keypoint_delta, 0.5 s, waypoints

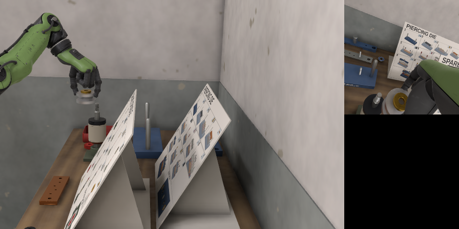R -250 294 1379, 5 99 14, 95 0 -32, 34, tips 15 13 125, 15 78 125, 7 45 63, -10 43 56. Base. Camera 518, 1 25 97, 100 -3 0

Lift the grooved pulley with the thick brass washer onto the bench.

R472589460507501489481501513t501521497i502478496m500500500r500500500 B500500500
